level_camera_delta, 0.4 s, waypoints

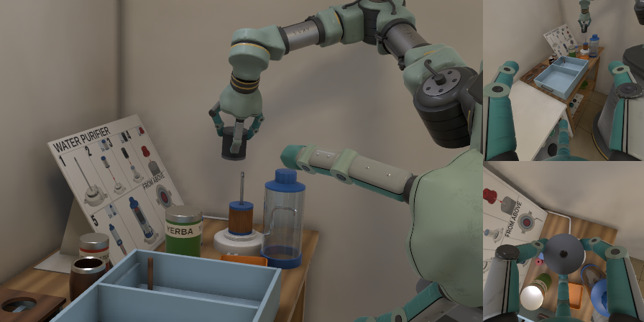R -6 247 1308, -11 85 52, 88 33 -35, 50, tips 0 -32 145, 28 18 146, -29 16 146. L 109 143 435, -37 28 89, 83 -34 45, 142, tips 0 82 147, 71 -41 147, -71 -41 147. Base. Camera 498, 1 22 97, 100 -4 0

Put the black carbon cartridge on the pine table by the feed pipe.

R444592565494485498485t500523491i471479484m530485485 L499500500500500500500 B500500500
